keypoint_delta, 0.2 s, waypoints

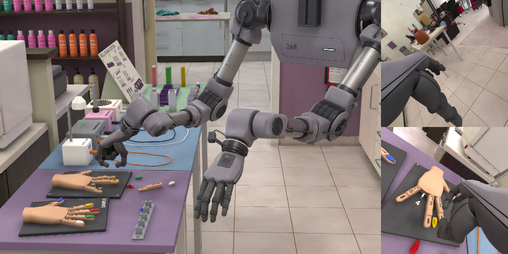R -269 679 1744, 0 100 0, -95 0 32, 9, tips 15 29 109, 22 63 110, 5 43 74, -11 40 66, -27 38 59. L 38 600 1258, -11 99 -9, 48 13 87, 96, tips 15 12 123, 26 -105 124, 5 -106 125, -16 -106 122, -40 -102 103. Base. Camera 739, -1 30 95, 100 2 0

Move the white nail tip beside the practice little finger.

R499499498506499503495500497t500500500i500500500m500501500r500500500l500500500 L500500500i500500500m500500500 B500500500
